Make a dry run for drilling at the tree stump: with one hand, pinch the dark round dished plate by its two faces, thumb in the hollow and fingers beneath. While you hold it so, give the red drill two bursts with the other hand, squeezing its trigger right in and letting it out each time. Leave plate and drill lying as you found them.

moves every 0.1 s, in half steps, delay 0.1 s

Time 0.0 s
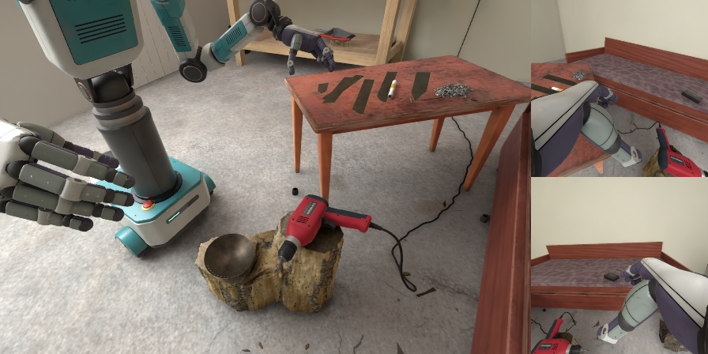C541 R457544302566568531562473426093t515490622i521603619m504605623r487605619l472601598e343560331 L530565433509567427400504492093t515510622i521397619m504395623r487394619l472399598e432574490

hold
Lm500501500
Li498500500m500515501r500508502l500502501
Li496500500m500539494r500536501l501519507
Li495500500m501558477r501558485l504543503
Lm502551466r503561464l509560482
Lm502530470r504539462l509548467
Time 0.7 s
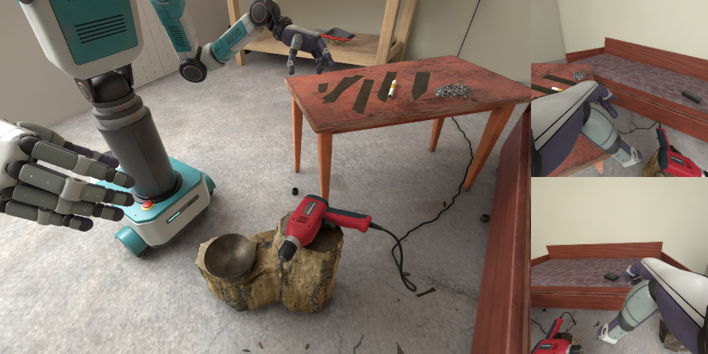C541 R457544302566568531562473426093t515490622i521603619m504605623r487605619l472601598e343560331 L530565433509567427400504492074t515510622i517397619m505445611r487442615l474429605e432574490

Lr503516472l507526470
Lm501503493l503508484
Lm500501498l502502495
R499508503504500502500t500504500i500497501m500496500r500496500l500498501 L502500492502506499500r500501498l501500498
R499522506509502506500t500507500i500494502m500493500r500493500l500495503 L502504477502514496500r500500498
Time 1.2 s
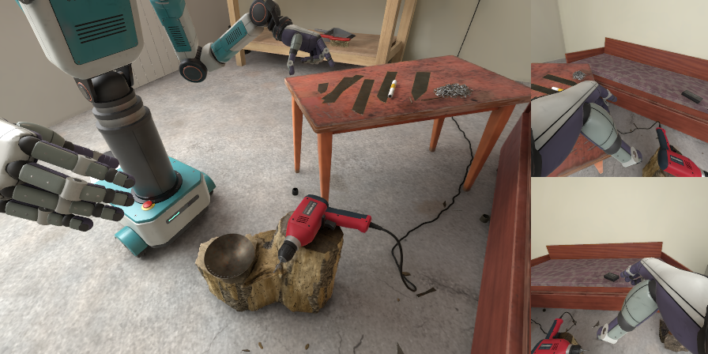C541 R457544302566568531562474426093t515490622i521603619m504605623r487605619l472601598e343560331 L530565433509567427400504492065t515510622i516397619m506464587r491468580l482468572e432574490

R497536511515504509500t500510500i500491503m500490500r500490500l500493504 L504506465505522492500
R497546514519506512500t500510500i500490503m500489500r500490500l500494503 L505510455506528491500r500500499
R497552514521506515500t500511500i500489502m500489500r500489500l501493503 L506512449508532490500
R497554514523506514500t500511500i500489501m500489500r500489500l501492503 L506512449510534489500
R495552515523506514500t500510500i500489501m500489500r500489500l501491503 L504512450510534489500
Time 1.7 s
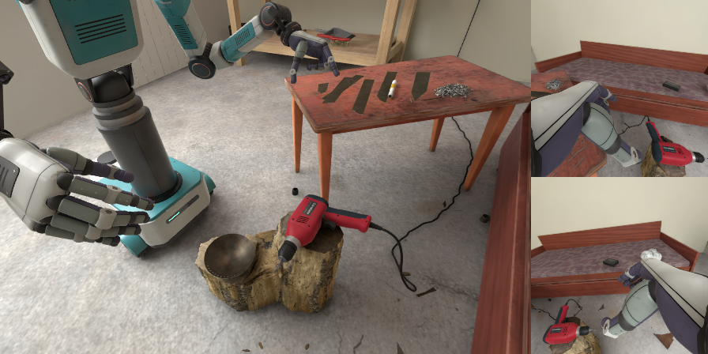C541 R456556306561569540560493420069t515505622i521589623m504590623r488590620l472592603e343561334 L531568421496572430402511517065t515510622i516397619m506464587r491468579l482467571e441572492

R495552515521506515500t500507500i500489500m500489500r500489500l500490503 L504512450509532487500
R495554515521508515500t500506500i500489500m500489500r500489500l500490502 L505514452510530486500
R497554514523508514500t500505500i500491500m500489500r500489500l500490502 L506514454510530486500
R497552514521508515500t500506500i500491500m500489500r500489500l500490501 L505514455509532485500
R495552515520508513500t500507500m500492500r500494500l500491501 L503516456509530485500
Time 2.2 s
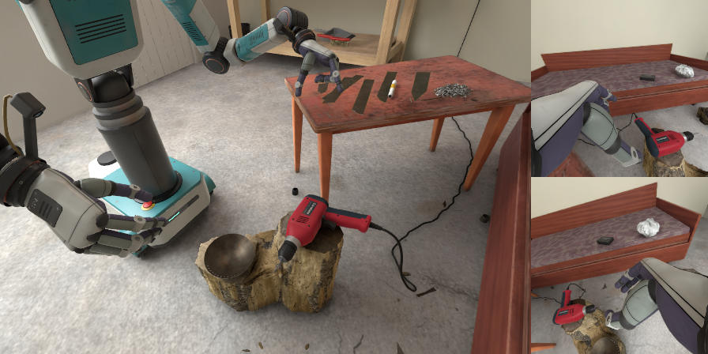C541 R455571310555567551554519418041t515516622i521573623m504572623r488572620l472576607e344564337 L532572408485579441414520547065t515510622i516397619m506464587r491468579l482467571e455569493

R495552515520508513500t500508500i500493500m500494500r500494500l500493500 L501516457508530483500
R495554515521508515500t500508500i500494500m500496500r500496500l500495500 L502514458508530483500
R497552514520508516500t500509500l500496500 L503514460510530482500
R495552515520510516500t500506500i500498500l500498500 L503516460510530482500
R495552515520510516500t500501500i500499500 L502516461508528483500
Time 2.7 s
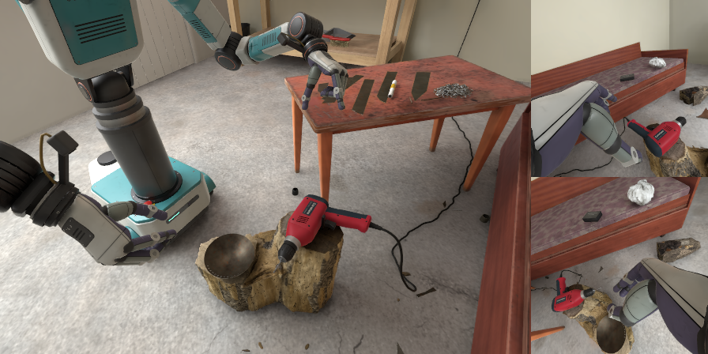C541 R453585315550563559543542420021t515528622i521564623m504564623r488565620l472566608e346566340 L532577397483587453436526572065t515510622i516397619m506464587r491468579l482467571e467566490

R496554517520510516500t500505498i500497499m500498499 L502516461509528480500e530496472
R497552514517512515500t500502500i500501500m500499500 L500516462509528480500
R495552515518512517500t500502500i500501500m500501500 L501518464509528480500
R495552515518512517500m500501500 L502518466509528480500
R495552515517512515500 L501516464509528480500
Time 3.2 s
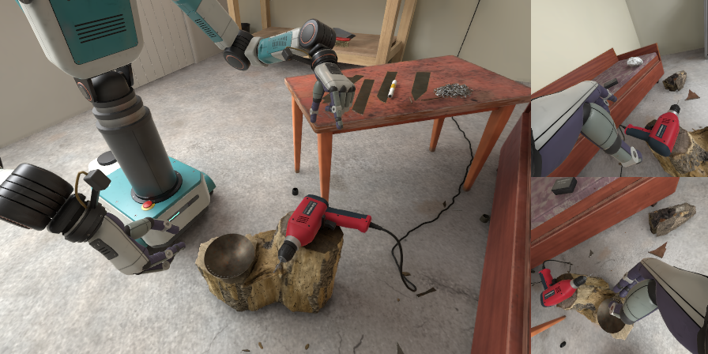C541 R452600319547559565526561426017t515531622i521563623m504564623r488564620l472566608e349569344 L533582387489593465463529588065t515510622i516397619m506464587r491468579l482467571e476564483

R496550517517512515500 L499516465509528480500
R495550515518512517500 L500518467509528480500
R497550514516512518500 L500518467509528480500
R495550515515514516500 L500518467509528480500
R495548515515514516500 L499518468509528480500
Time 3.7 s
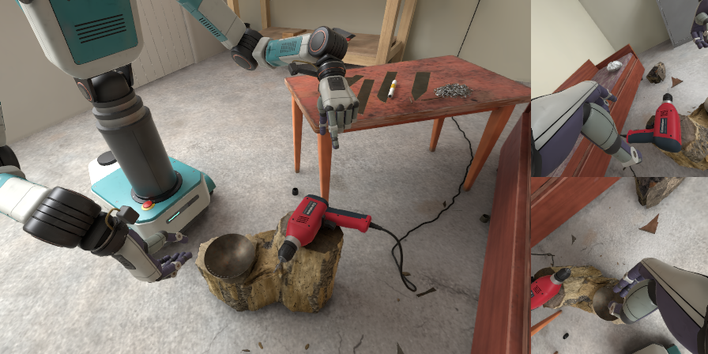C541 R451615323546555569507576435017t515531622i521563623m504564623r488564620l472566608e354572347 L534588377499597476494524597065t515510622i516397619m506464587r491468579l482467571e484562475

R495550515516514518500 L499520468509528480500
R495550515516514518500 L500520469509528480500
R495548515513514518500 L500520469508528479500
R495548515513514518500 L500520469508528479500
R497548514513512518500 L500520469508528479500
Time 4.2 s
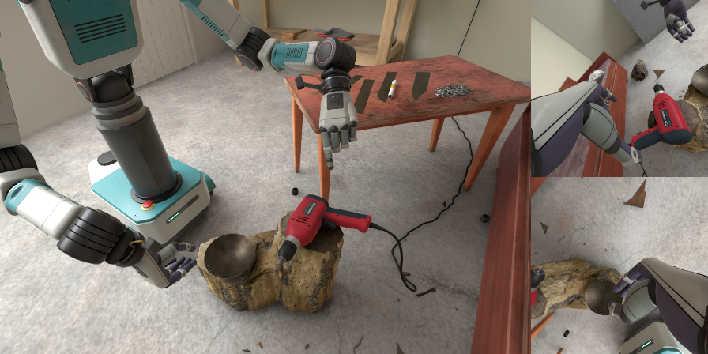C541 R450628327547553571485584447017t515531622i521563623m504564623r488564620l472566608e359575350 L534594369512598482525514596065t515510622i516397619m506464587r491468579l482467571e489559465

R497542511512510516500 L499518472505524482500
R496530509510508512500 L499514479504518488500
R497516507505506508500 L500508488503510493500
R499506503 L498502497502504496500
L500498500
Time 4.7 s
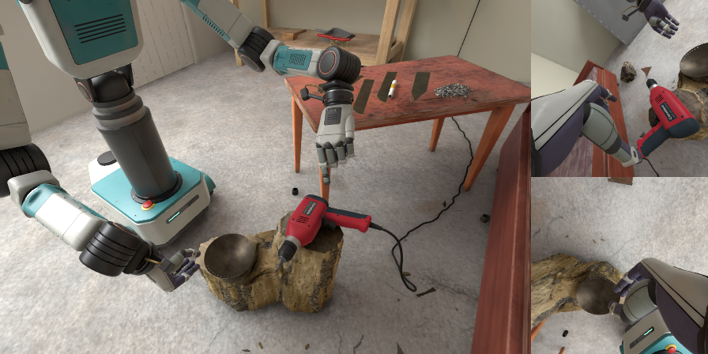C541 R449637330547552572472586457017t515531622i521563623m504564623r488564620l472566608e365576351 L534598363521596484542506591065t515510622i516397619m506464587r491468579l482467571e492558458

hold
hold
R498504501 L498504501
R498518501e503520508 L498520501e501522502
R497536502e505540511 L498538501501500502500e507540503
R497548502503500501500e506548510 L498550501e508548505
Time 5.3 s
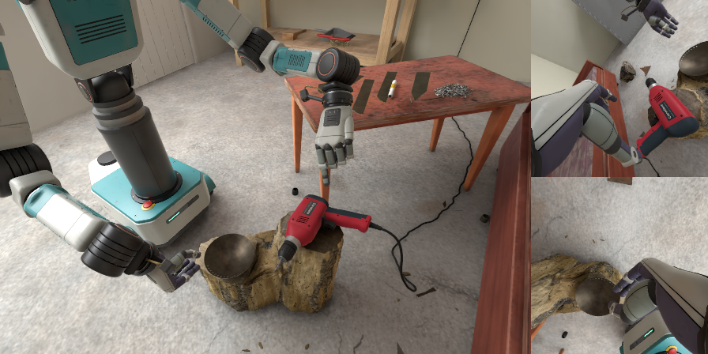C541 R449639330547552572472585457017t515531622i521563623m504564623r488564620l472566608e365577352 L534600364522596484542505591065t515510622i516397619m506464587r491468579l482467571e492559458

R498552501e508546509 L500552500e508546505
R500546500e507544507 L500548500e508546505
R500540500e503544505 L500540500e509544506
R500536500e502542503 L501534502e509542506
R500536500e503542505 L500536500e509542506
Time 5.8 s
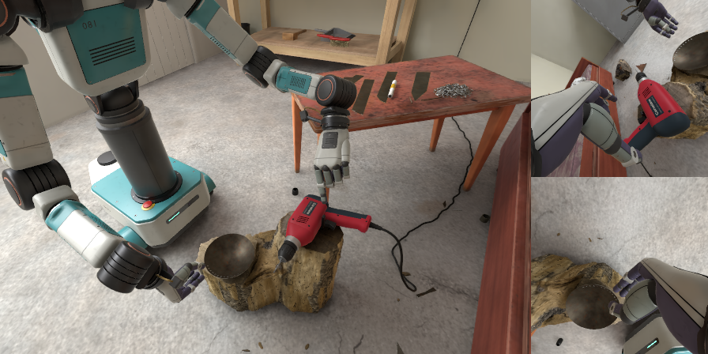C541 R448653331546551572471586458017t515531622i521563623m504564623r488564620l472566608e367590354 L534614364521597485542505591065t515510622i516397619m506464587r491468579l482467571e494572459

R502536499e503542505 L500536500e510542505
R502534499e503542505 L500534500e511542507
R503526498e503542505 L502524499e514538508
R503512498497500499500e503534508 L502508499497500499500e514526508
R503500498 Le509508506
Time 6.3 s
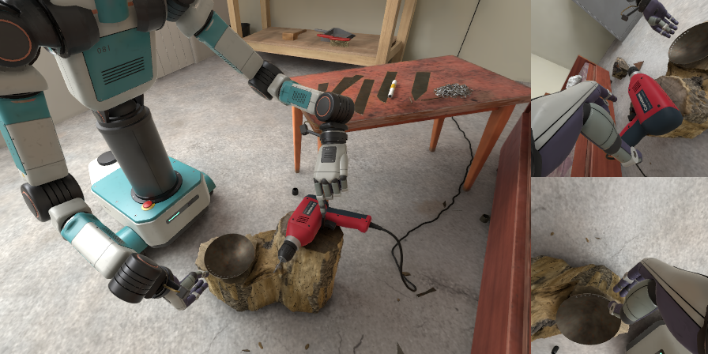C541 R449662330546551572471586458017t515531622i521563623m504564623r488564620l472566608e368602355 L534623364521597485542505591065t515510622i516397619m506464587r491468579l482467571e497584461

L500496500
hold
hold
hold
R507510512 L503514498
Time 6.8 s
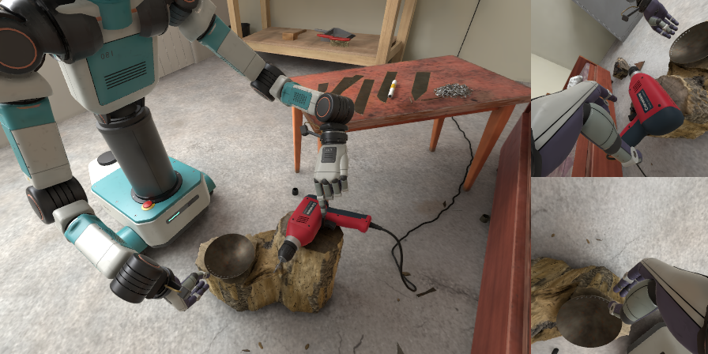C541 R449662330546552572471585457017t515531622i521563623m504564623r488564620l472566608e368604356 L535623363521596484542506591065t515510622i516397619m506464587r491468579l482467571e498585462

R515518524502500499500 L507530496
R519520526 L508536495502500499500
R517518523e504502502 L508532495
R514516522e495498492 L508528495
R513512520t500502500m500499500r500497500l500499500e497498495 L507528496t500498500i500501500
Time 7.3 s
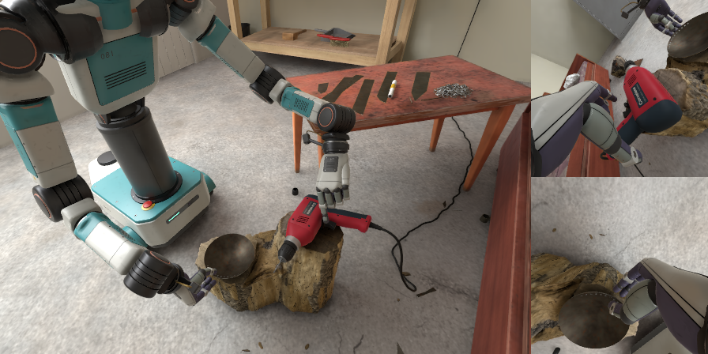C541 R453667335547551572472586457017t515531622i521563623m504564623r488564620l472566608e370604358 L536630362522596484542505591065t515510622i516397619m506464587r491468579l482467571e497586459

R511508517t500505500i500497500m500496500r500495500l500496500 L505526497t500495500i499504501
R510506515 L505524497t500495500
R504506507i500497500 L503520498t500496500
R500506500t500503499i500499500 L503514498
Rt501510496i500496499m500497499l500499500 L502508499
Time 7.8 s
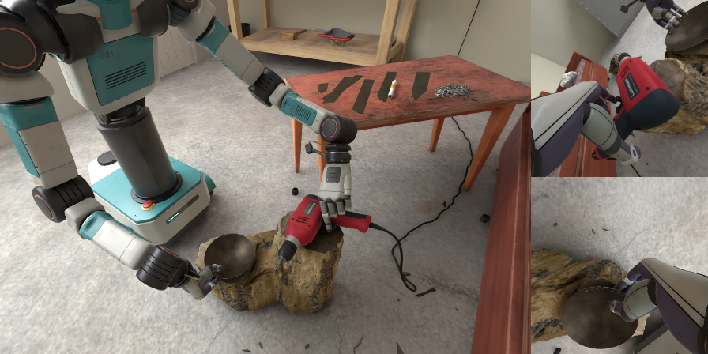C541 R456669339547551572472586457009t515536622i521561622m504560623r488560620l472562608e371605358 L538637361522596484542505591057t515505622i515400620m506464587r491468579l482467571e496587456

Rt499500500i500499500m500500501 Lt500499500i501497499
Rt499497501 Lt500492501i501504501m500500498r500501498l501500499
Rm500500501r500497500l500499500 Lt500501500i500498500m500499500r500500499l501500500
Ri500497499m500496500r500494500l500496500 Lt500502500i500501501m500499500
Rt500499500i500495499m500494500r500494500l500495500 Lm500500501
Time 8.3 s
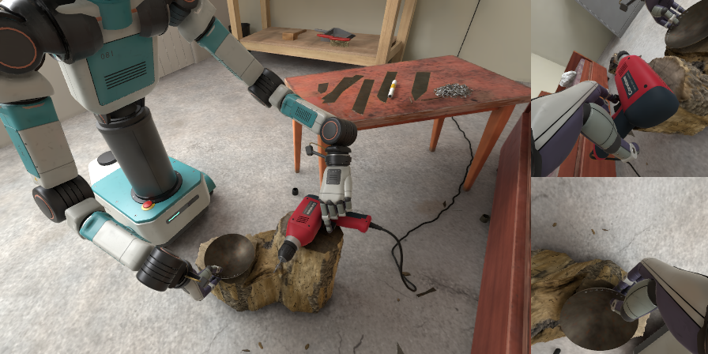C541 R455670339547551572472586457007t515537622i521559622m504559623r488559620l472561608e371605358 L538638361522596484542505591052t515500623i516401620m506464586r492469578l482468570e496587456

Ri500497499m500494500r500495500l500495499 Lt500499500i500499500
Ri500502501m500499500l501496499 Lt500488501i500509502m500501498r500501497l501500498
Ri500501500 Lt500501499i500501500m500501500r500501500l500500501
Ri500497499l501500500 Lm500500501l500500501
Rt501504499i500497499m500497499l500499500 Lt500507499m500500501r500500501
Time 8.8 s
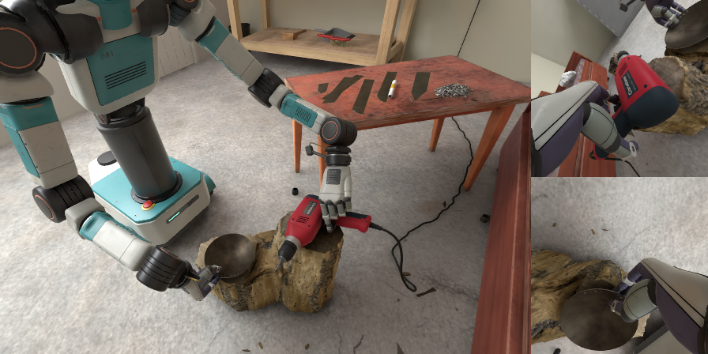C541 R455670339547551572472586457005t515536622i521557622m504555623r488552620l473554607e371605358 L538638361522596484542505591048t515497623i516405621m506464586r492469577l482468569e496587456

Rt502512496i499494499m500494498
Rt503521491i499491497m500492497r500498499l500498500
Rt503523489i499489496m501491496r500496499l500497499
Rm501491495
Rt503523489i499488495m501489495r501496498l500497499
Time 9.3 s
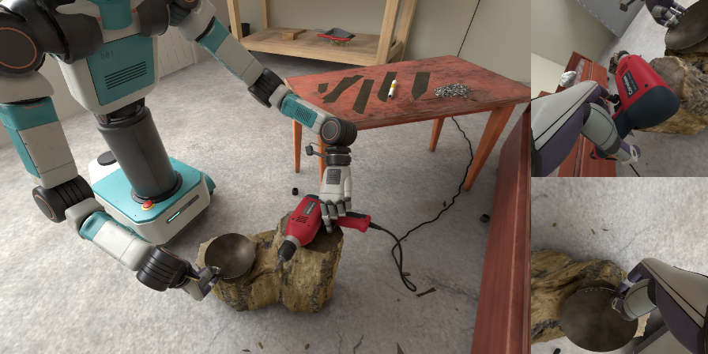C541 R455670339547551572472586457000t515541620i520552620m504553623r487551620l473552607e371605358 L538638361522596484542505591056t515504622i516401620m506464587r492469578l482468571e496587456

hold
Rr501498499l500499500 Lt500497500i500497499
Ri502487495r500501500 Lt500494500i500501500
Rm502491496r500499500 Lt500491500i500504501
Lt500489500i500507502
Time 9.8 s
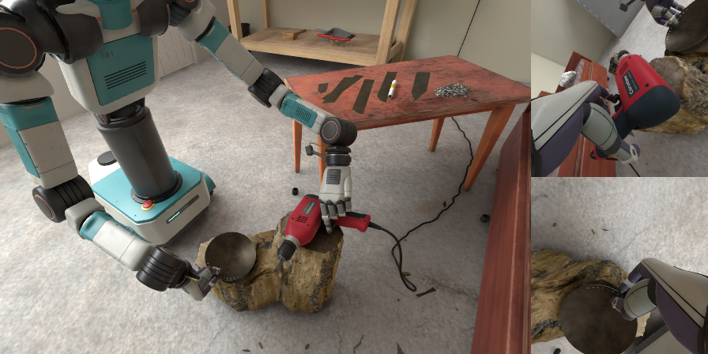C541 R455670339547551572472586457000t515541621i518552620m503551623r488548618l472550606e371605358 L538638361522596484542505591054t515501622i516400619m506464587r492469578l482468571e496587456

Lt500489500
Lt500491500i500504501
Lt500493500i500505501
Lt500495500i500495499
hold
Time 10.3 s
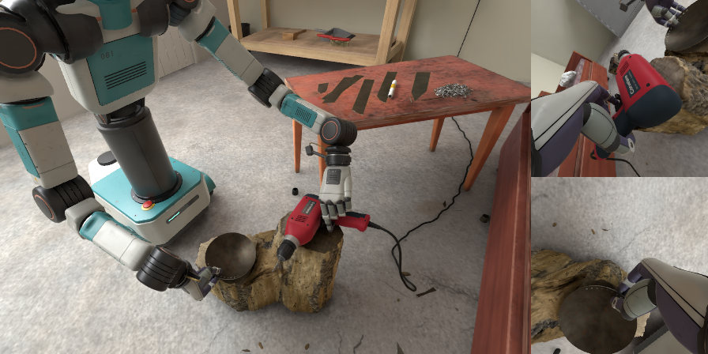C541 R455670339547551572472586457000t515541621i520552620m504551623r488548619l472550606e371605358 L538638361522596484542505591036t515487622i516407621m506464587r492469578l482468571e496587456

Lt500501500i500499500
Lt500492499i500516503m500501497r500500497l501500498
Lt501478495i501531502m500502496r500501496l502501496
Lt502469492i502537499m500502496r500501496
Lt502469491i502532498m500502496r500501496l502501496
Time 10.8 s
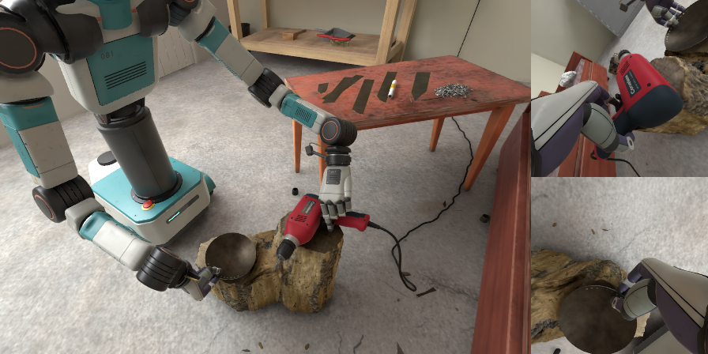C541 R455670339547551572472586457000t515541621i520552620m504551623r488548619l472550606e371605358 L538638361522596484542505591031t515485622i515411622m506465585r492469576l482468569e496587456

Rt502522489i500488495m500490495r500498499 Lt503464488i503532496m501502496r500501496l502501496
Lt504464487i503531496m501501496r500501496l501501496
Lt504465487m500501496r500501496l501501496
Lm500501496r500501496l501500497
Li502533496m500501496r500501496l501500497
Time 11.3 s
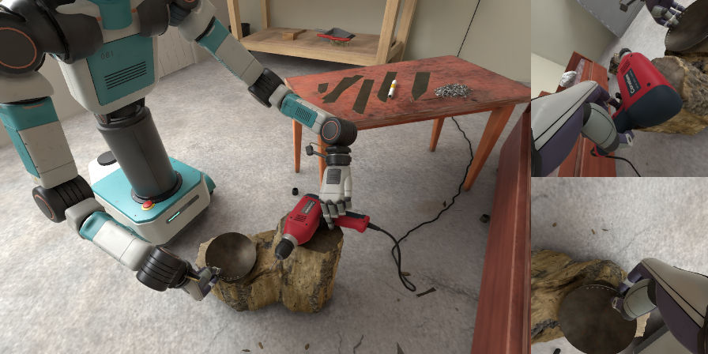C541 R455670339547551572472586457000t515541621i520552620m502551623r488547618l472550606e371605358 L538638361522596484542506591024t515481622i516416623m507467579r492471571l484470562e496587456

Lt504467488m500501496r500501496l500500498
Lt504465486i502537495m500500496r500501496l500500498
Lt504463484i502539493r500500496l500499499
Lt505462484m500500497l500499499
Li503539493m500499498l500499499
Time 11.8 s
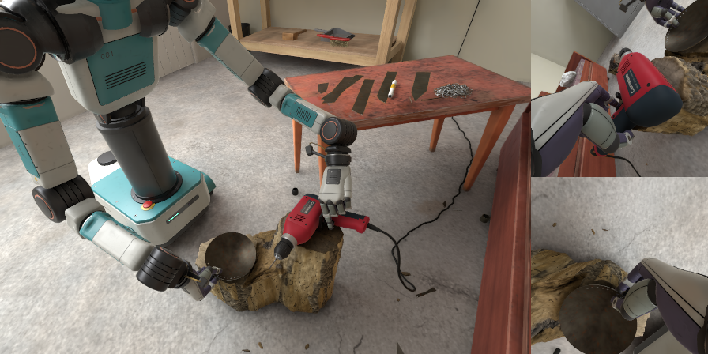C541 R455670339547551572472586457000t515541621i520552620m502551623r488547618l472550606e371605358 L538638361521596484542505590023t515480622i516416623m507468573r492472566l483470558e496587456

Rt501522489
Lm500499499r499499498
hold
hold
hold
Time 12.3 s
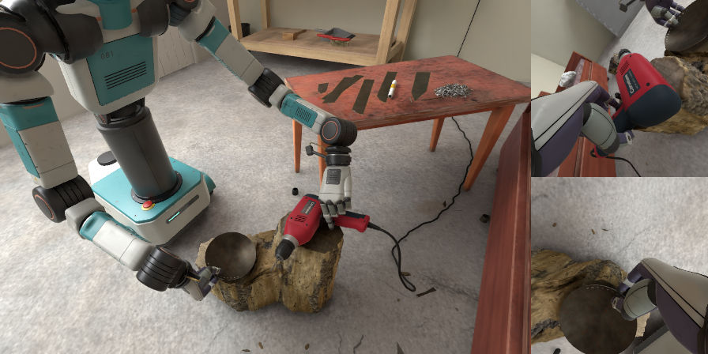C541 R455670339547551572472586457000t515541621i520552620m502551623r488547618l472550606e371605358 L538638361522596484542505591024t515481622i515417623m507467570r492471565l483469556e496587456

hold
Lt503473492i502525498r500500499
Lt500493499i500506500
Lt500501500i500499500r499500500
Lr499500500
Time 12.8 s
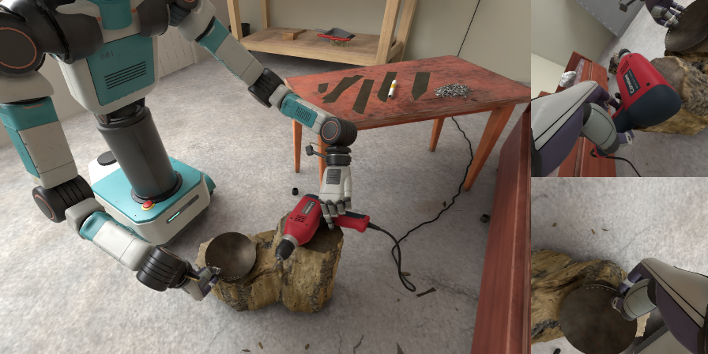C541 R455670339547551572472586457000t515541621i520552620m502551623r488547618l472550606e371605358 L538638361522596484542505591025t515481622i515415623m507467570r492471564l483469556e496587456

Lt500499500i500504501r500499500
Li500505501r500500499
Lt500499499i500502500r500500499
Rt500522489m503490494 Lt500505499i500499500m500499506r500500504l500500505
Lt500511499i500495499m500499511r500499507
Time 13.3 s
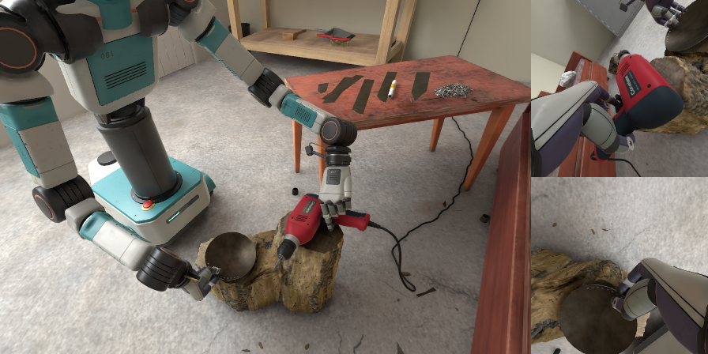C541 R455670339547551572472586457000t515541621i520552620m502551623r488547618l472550606e371605358 L538638361522596484542505591033t515487622i515410622m507467570r492471565l483469557e496587456

Lt500515500i500491498m500498511r500499505l500499509
Lt500510500i500492498m499498510r500499503l500500504
Lt500504500i500497499m499498506r500499506l500499508
Li500501500m500498504l500499506
Lt500499500i500503501m500499502l500499506
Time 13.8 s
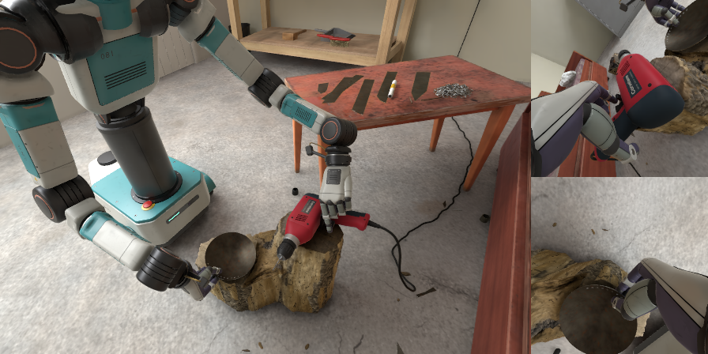C541 R455670339547551572472586457000t515541621i520552620m504551623r488547618l472550606e371605358 L538638361522596484542505591053t515501622i515401620m506465584r492470573l482469565e496587456

Lr499499502
Li500503501
hold
Li500501500
hold
Lt500498500i500501500
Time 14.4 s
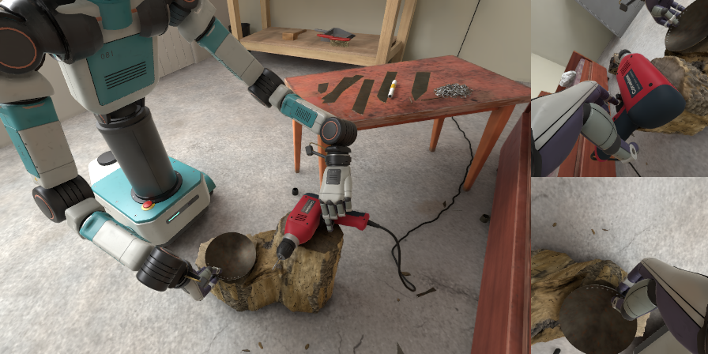C541 R455670339547551572472586457000t515541621i520552620m504551623r488547618l472550606e371605358 L538638361522596484542505591050t515500622i515406621m506464586r491468579l482468571e496587456

L495500503t500499500
L492500505t500490501i500509502m500501498r500501497l501500499
L493498504t500499500i500497499m500500501r500500499l500499500
Lt500497500i500499500
Lt500497500i500501500m500499501
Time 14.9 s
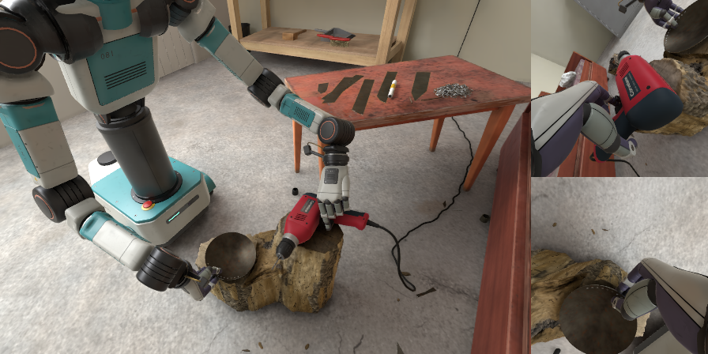C541 R455670339547551572472586457000t515541621i520552620m504551623r488547618l472550606e371605358 L537638362522596484542505591044t515495622i515408622m506464586r491469578l482468570e496587457

Lt500492500i500507501
Lt500491500i500509501l501500501
Lt500492500i500508501
Lt500497500i500510501
Lt501487498i502526499m500501498r500501497l501500498
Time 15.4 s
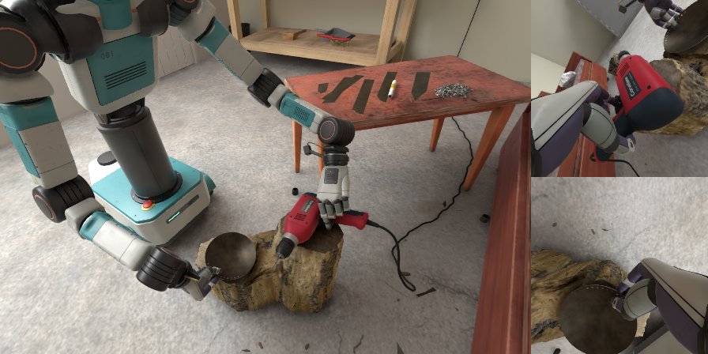C541 R455670339547551572472586457000t515541621i520552620m504551623r488547618l472550606e371605358 L537638362522596484542505591036t515489622i515412622m506464587r491468578l482468570e496587457

Lt502471494i503541494m500502496r500501496l501501496
Lt503461489i505547489m500502496l502501496
Lt503460488i505540490m500502496r500501496l502501496
Lt504456484i507540487m500502496r500501496l502500496
Li507541487m500501496r500501496l501501496
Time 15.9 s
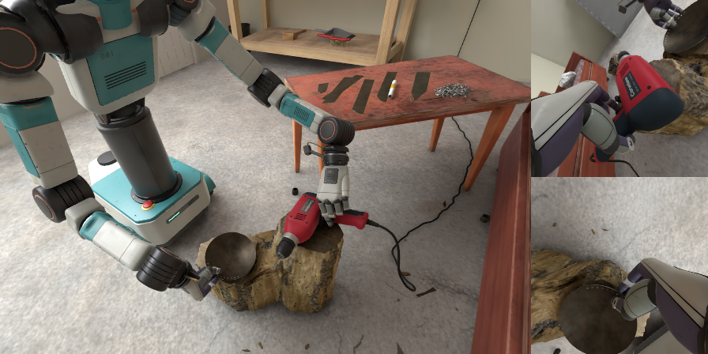C541 R455670339547551572472586457000t515541621i520552620m504551623r488547618l472550606e371605358 L537638362522596484542505591027t515487622i514424623m506466582r491469574l483469565e496587457

Lt504458485m500501496r500501496l501501496
Lt504460486m501501496r500501496l501501496
Lt503460486m501501496r500501496
Lm500501496r500501496l500500498
L503500493m500501496r500500496
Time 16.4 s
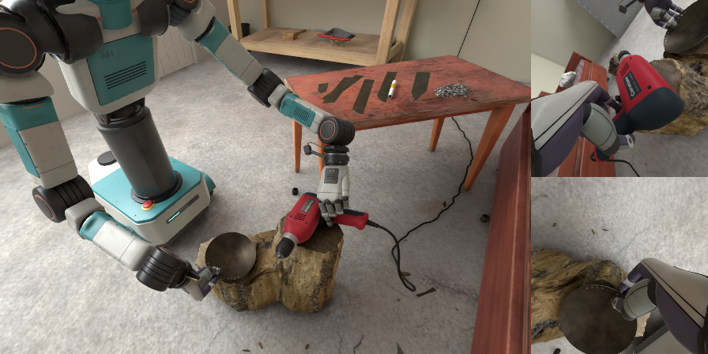C541 R455670339547551572472586457000t515541621i520552620m504551623r488547618l472550606e371605358 L537638362522596484542505591026t515486623i515423623m507468575r492471569l484470559e496587457

L507500484m500500496r500500496l500499499
L507500481t501478495i502522496m500500499r500500499
L504498488t501500500i499500500m500500502r500500502l500500501
Li499500500m500500503r500500502
Lt502500500i500501500
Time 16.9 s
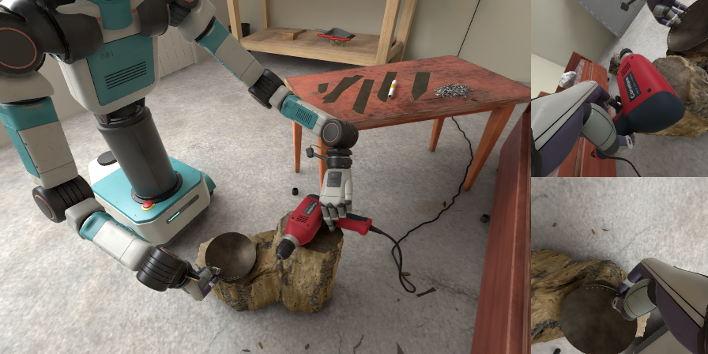C541 R456670339547551572472586457000t515541621i520552620m504551623r488547618l472550606e371605358 L538638359521596484542505590031t514489623i515418623m507468573r492471568l483470558e497587454

Lt502499499i500505500
Li500505500
Rt500521490m501490495 Lt501502499i500503500m500500501l501500501
R497500499 Lt501503499i500499500m500498506r500499503l500499504
L499498498t501505499i500495499m499497509l500500505
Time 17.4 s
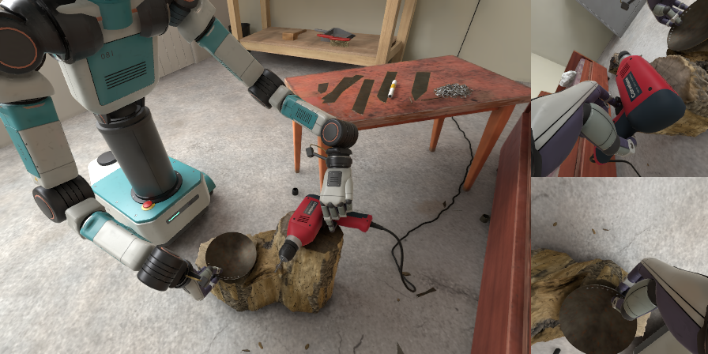C541 R456670339546551572472586457000t515541621i520552620m504551623r488547618l472550606e371605358 L538638359522596484542505591036t515492622i515415623m507468575r492471569l483470559e496587454

Lt500508500i500490499m499497509r500499503l499499509
Lt500509500m499498506r500499503
Lt499504500m500498504r500499503
Lt499500500r500499503l500498504
R503498501 L500500504r500499503l500499502
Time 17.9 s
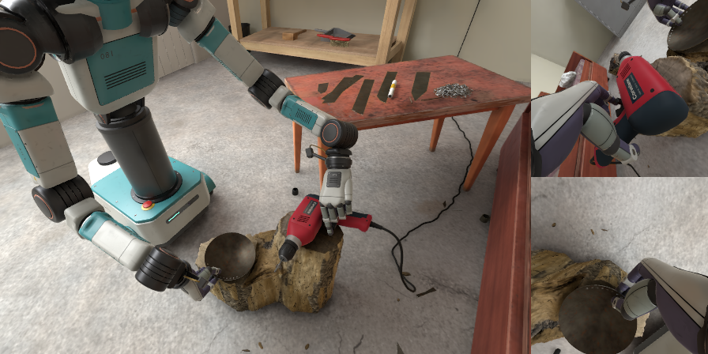C541 R455670339547551572472586457000t515541621i520552620m504551623r488548618l472550606e370605358 L538638358522596484542505590052t515502622i515406621m506464586r492469575l482469568e496587453

Rt500511496i500494498m500495498r500499500 L500494504l500499502
Rt501500500i500499500m500500501r500501500 L498486504l500499502
Rt500499500i500501500m500501500l500501500 L495474503
R501498502 L492464505
R501496502t500500499i500502500m500501499r500500499l500502500 L488454507
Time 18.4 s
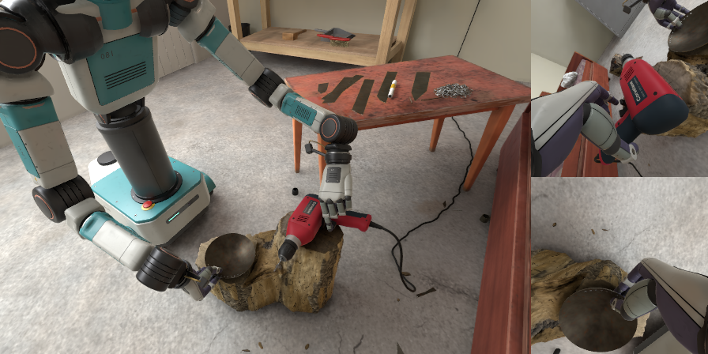C541 R455670339547551572472586457000t515538622i520553620m504553624r487550619l472550606e371605358 L537634360522596484542505591051t515500622i515405621m506464587r492468578l481467570e497587455

R500494504t500500499r500501499l500502501 L488448510
R498492501t500496499i500505501m500505499r500503499l500505501 L488446510
R496492493t500491500i500509502m501510500r499513500l499509501 L488446510
R488488481t500497501i500504501m500506500r500507501l500505501 L488448507
R482480471t500496501i501504501m500505500r500508501l500507500 L490452506
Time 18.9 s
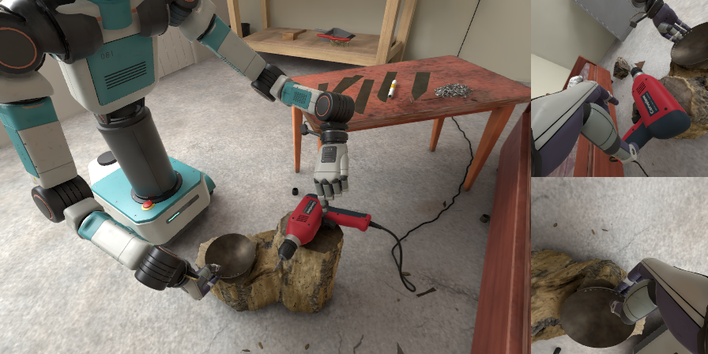C541 R455668338547551572472586457012t515533621i520560622m504560623r487558619l472557608e370604358 L534620362522596484542505591051t515500622i515405621m506464587r492468578l481467571e499584460

R474472462t500495501i501506501m500505500r501507501l500509500 L491456508
R471466457t500491501i501510501m500509500r500510500l501509500 L492462505
R469466454t500493500i500508500r500508500l501508500 L493472504
R472468456t500497500l500507500 L497480502
R480478468 L498488501
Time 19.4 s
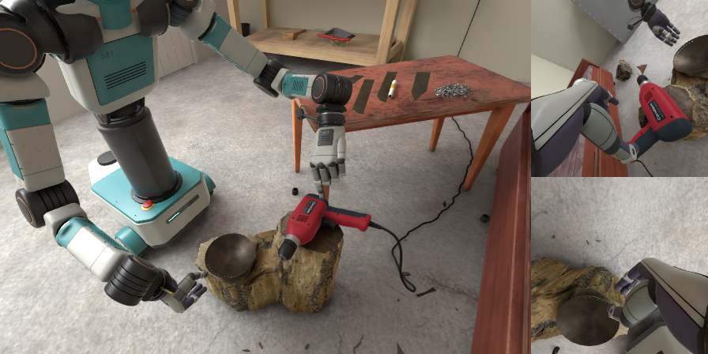C541 R447660327547551572472586457029t515525622i521569623m504570623r487570619l473569608e365602352 L532610364522596484542505591051t515500622i515405621m506464587r492468578l481467571e501582463

R491488486499500498500l500502500
hold
R500500500
hold
hold
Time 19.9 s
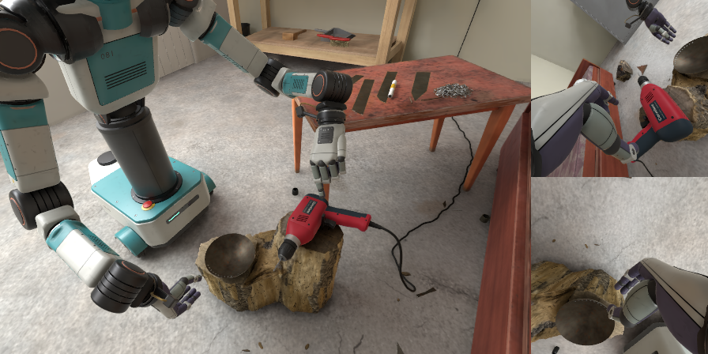C541 R446658324547551572472586457030t515525622i521570623m504571623r487570619l473572608e364601350 L532610364522596484542505591051t515500622i515405621m506464587r492468578l481467571e501582463

hold
hold
L500498500
hold
hold
hold
R498498501
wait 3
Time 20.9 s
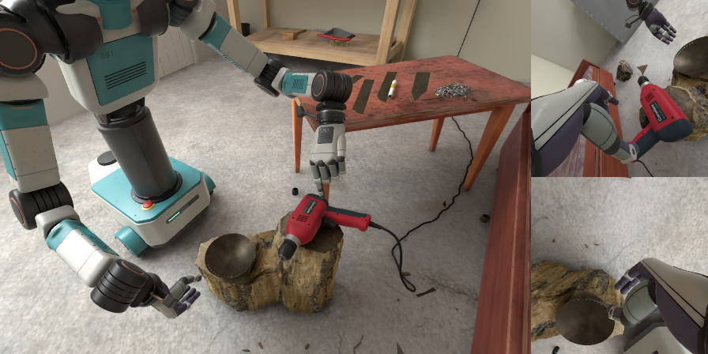C541 R446658324547551572472586457030t515525622i521570623m504571623r487570619l473572608e363601350 L532609364522596484542505591051t515500622i515405621m506464587r492468578l481467571e501582463

L498498501
hold
R500500500
hold
hold
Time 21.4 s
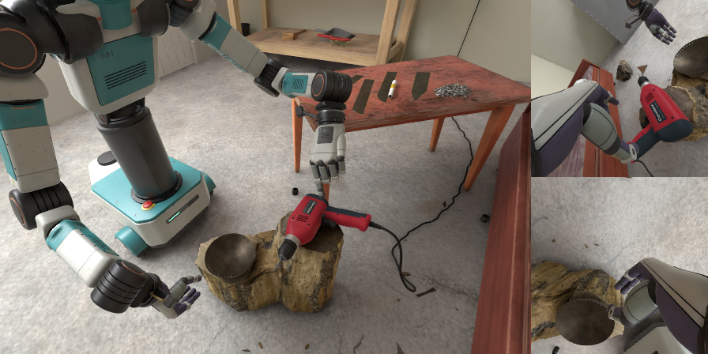C541 R446658324547551572472586457030t515525622i521570623m504571623r487570619l473572608e364601350 L532609364522596484542505591051t515500622i515405621m506464587r492468578l481467571e501582463

hold
hold
hold
hold
hold
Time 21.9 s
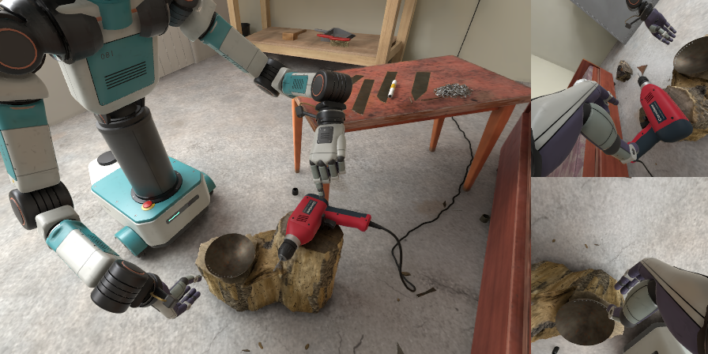C541 R446658324547551572472586457030t515525622i521570623m504571623r487570619l473572608e364601350 L532609364522596484542505591051t515500622i515405621m506464587r492468578l481467571e501582463

done
